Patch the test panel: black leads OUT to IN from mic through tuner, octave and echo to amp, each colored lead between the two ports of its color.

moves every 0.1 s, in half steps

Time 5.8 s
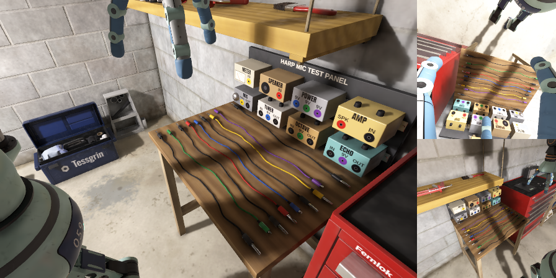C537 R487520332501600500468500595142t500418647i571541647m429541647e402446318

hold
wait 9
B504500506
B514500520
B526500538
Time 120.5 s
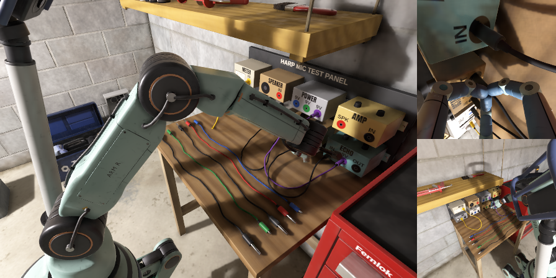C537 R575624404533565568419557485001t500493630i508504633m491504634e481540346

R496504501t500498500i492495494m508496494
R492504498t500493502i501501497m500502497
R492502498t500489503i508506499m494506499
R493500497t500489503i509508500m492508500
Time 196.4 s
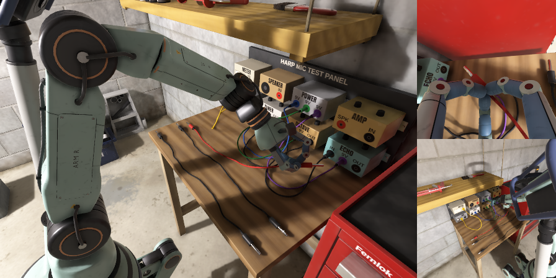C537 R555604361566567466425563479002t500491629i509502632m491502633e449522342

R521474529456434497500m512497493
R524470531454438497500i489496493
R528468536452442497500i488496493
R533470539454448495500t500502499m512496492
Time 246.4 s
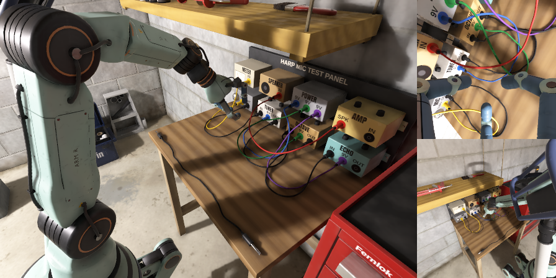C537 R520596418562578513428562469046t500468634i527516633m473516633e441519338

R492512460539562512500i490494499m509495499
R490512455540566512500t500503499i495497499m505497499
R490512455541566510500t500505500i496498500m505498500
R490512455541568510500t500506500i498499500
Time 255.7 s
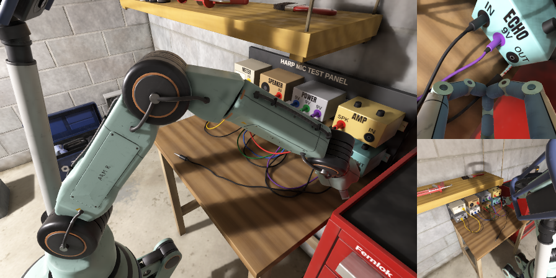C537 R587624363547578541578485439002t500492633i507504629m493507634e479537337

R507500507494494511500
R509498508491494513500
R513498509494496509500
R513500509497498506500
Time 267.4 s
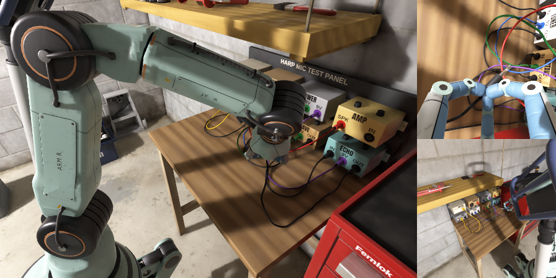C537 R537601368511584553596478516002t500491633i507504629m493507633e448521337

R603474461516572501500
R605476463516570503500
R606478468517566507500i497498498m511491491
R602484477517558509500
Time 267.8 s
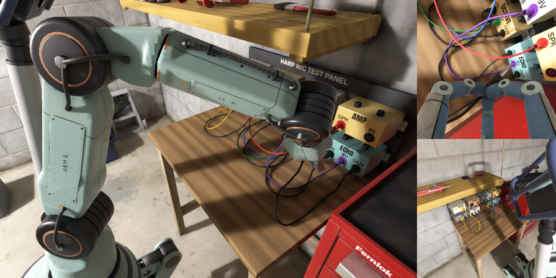C537 R560595360535579551592484463001t500492633i507504629m493507634e455523335

R594492488515548509500
R583498502511534506500
R573504514506522501500
R557508523502512498500
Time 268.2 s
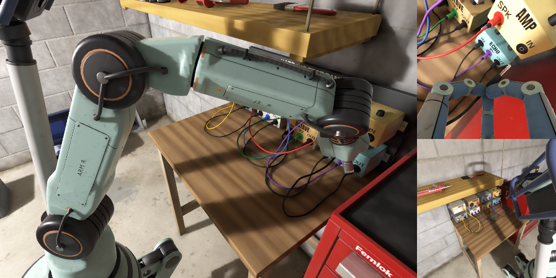C537 R579594359543577547579493439001t500492633i507504629m493507634e467529335

R544510525
R529508520t500507495i498499499m510492492
R518504514t500506496i499499500m508492494
R509502506
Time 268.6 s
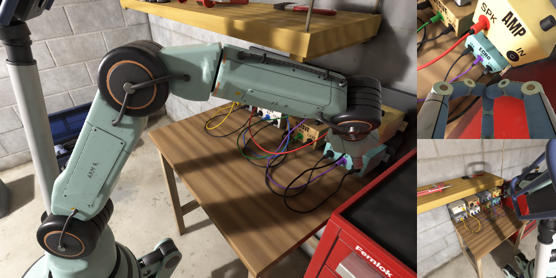C537 R586596363545577546578493437001t500492633i507504629m493507634e473532335

hold
Rm509493493
hold
hold
R502498502499496504500
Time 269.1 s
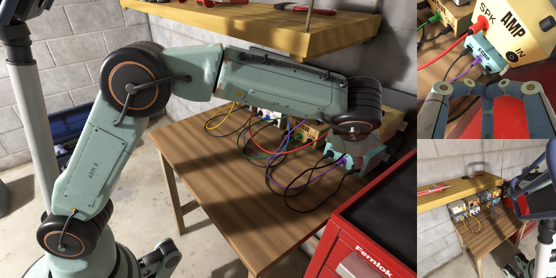C537 R587596363545576546578492437001t500492634i507504629m493507634e473532335

R505498505497494507500
R511498508494494509500
R512498511494492509500
R514498511497494506500
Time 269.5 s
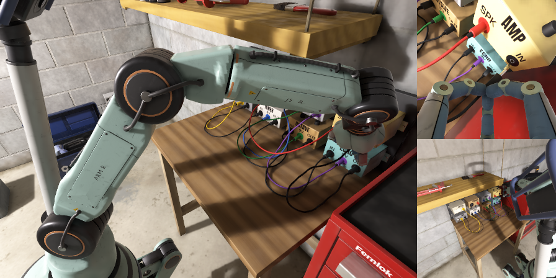C537 R588595365538581546581495442001t500492634i507504629m493507634e478536335

R515500509
R515500509500500502500
R514500511
R516502511
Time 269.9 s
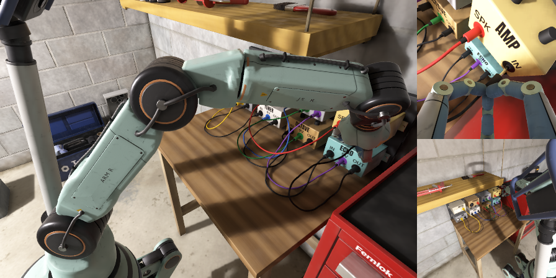C537 R591595367536582545582496442001t500492634i507504629m493507634e482540336

R517500509
R518500512
R520500514t500508495i498499499m510492492
R520500514t500508494i497498498m511492491
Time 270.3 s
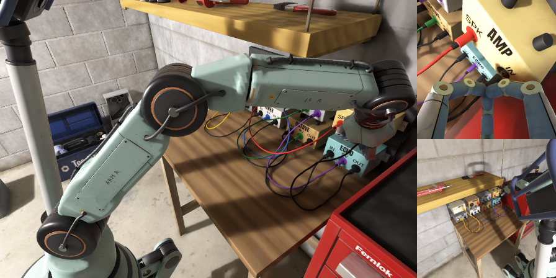C537 R595595369536582545582496442001t500491634i507504629m493506634e486543336

R522502514500500498500t500509494i496498497m512491490
R520502512
R515500509
R515500509
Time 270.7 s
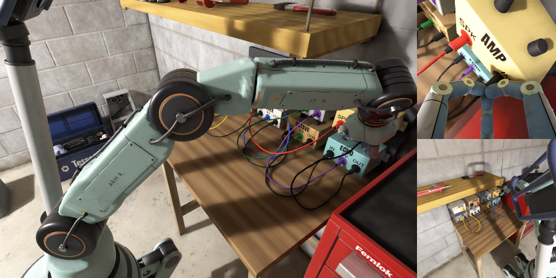C537 R597595370536582545582496443001t500490634i506503629m492506634e488545337

hold
hold
R507502505
R500502500m513492490
R496502497t500506496i500501500m508495493
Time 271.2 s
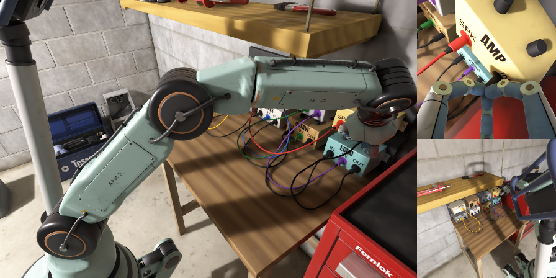C537 R597595370536581546582496443001t500491634i506503629m492506635e487544337

R493502495t500497498i506504502m499499496
R491500494t500490499i510505503m492503498
R491498494t500489499i509505503m490503498
R493498495m491504500
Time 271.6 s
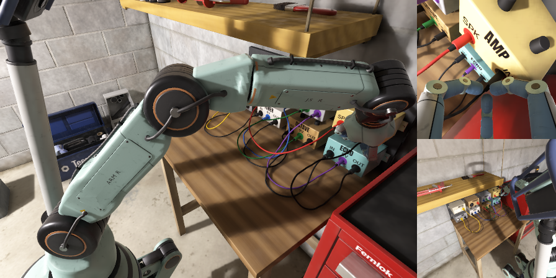C537 R595595369537581545582496442015t500483632i514508632m487508632e486543336

R495496495t500495500i504503501m494503501
R491490492t500496501i505503501m495503501
R487484485t500495500i505503500m496502500
R476480477t500487503i514508506m487508506
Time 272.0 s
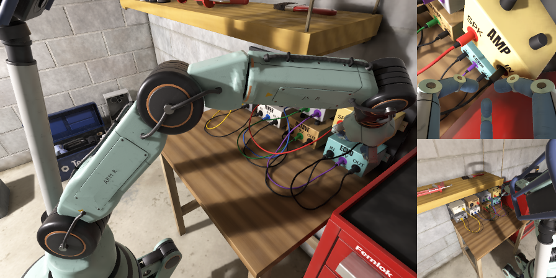C537 R593593367537581545582496442029t500477633i519511633m480511633e484541336

R467478471t500484510i519511513m480511514
R457474467t500481513i518510513m483510513
R448476463m489506508
R437480465497500504500
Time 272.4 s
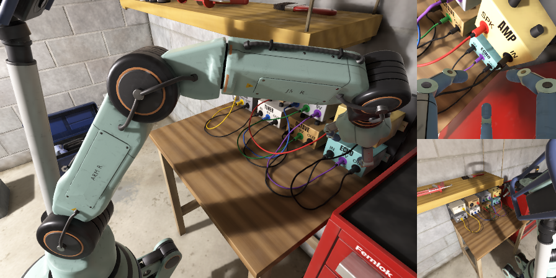C537 R584588360537581546581495442072t500457645i539522646m462522646e474533334

R426482469495500505500
R411484477490500508500
R399486483488500512500t500499500
R392488487485500513500
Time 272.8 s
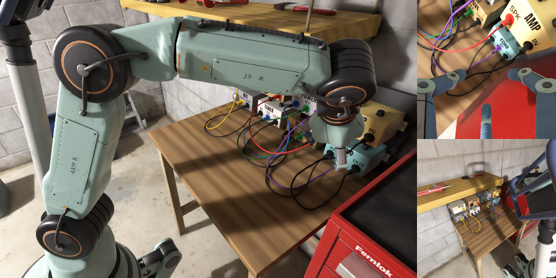C537 R565585354533585540582496442075t500455646i540523647m460523647e458524335

R392490491483498513500
R400490493485498513500
R416492494488500512500
R440496496490500510500
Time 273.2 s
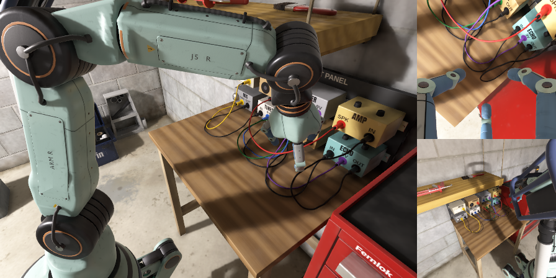C537 R543583352526591531582497443075t500455647i540523647m460523647e441519337

R464498499493500507500
R484500499
hold
hold
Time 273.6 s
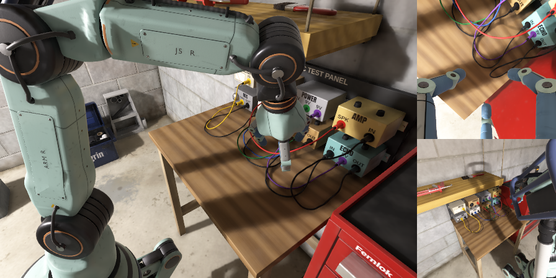C537 R538583352523593528582497443075t500455647i540523647m460523647e437518337

hold
hold
hold
hold
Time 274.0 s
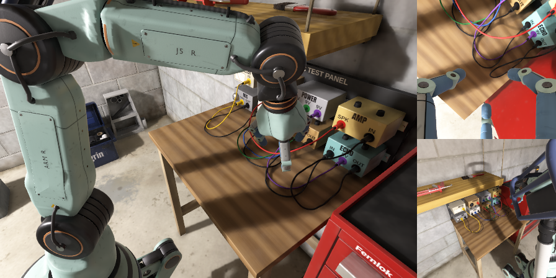C537 R538583352523593528582497443075t500455647i540523647m460523647e437518337

hold
hold
hold
hold
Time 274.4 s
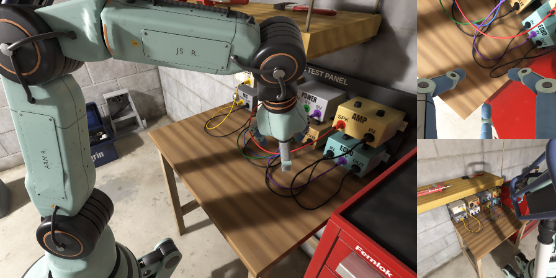C537 R538583352523593528582497443075t500455647i540523647m460523647e437518337

done
